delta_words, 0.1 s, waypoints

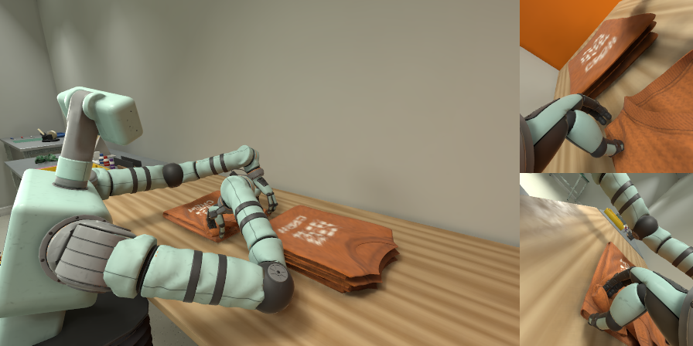R -150 406 789, -8 99 10, -61 -12 78, 41, tips 12 13 105, 17 67 106, 3 66 105. L 0 406 957, -8 100 5, -80 -10 60, 38, tips 12 -14 105, 18 -65 105, 3 -65 106. Base. Camera 437, -1 27 96, 100 4 0

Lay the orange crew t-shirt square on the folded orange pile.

R right 2 near 2 tipaway 1 tipleft 1 open 11t501493500i500505500m500506500 L right 2 near 2 tipaway 1 tipleft 1 open 10t500507500i500494500m500494500 B500499500
